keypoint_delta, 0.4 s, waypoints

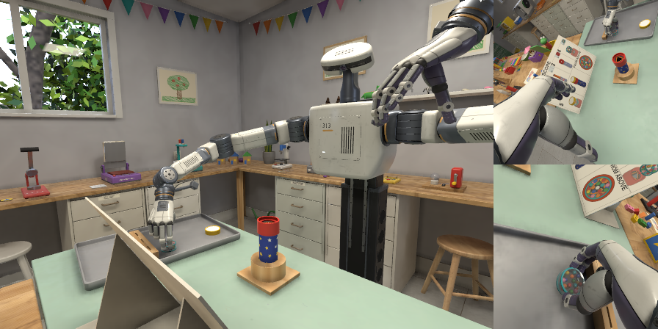R -263 361 794, 0 100 0, 15 0 -99, 40, tips 15 18 124, 23 73 125, 6 74 125, -10 40 65, -21 39 59. L 288 -14 449, 0 100 0, 100 0 -9, 96, tips 15 12 123, 21 -106 124, 4 -106 125, -13 -107 122, -28 -104 102. Base. Camera 389, 0 14 99, 100 2 0

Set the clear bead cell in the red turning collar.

R500494500502499483497499517t504541485i498478494m499479492r500500495l501500496 L500500500 B500500500
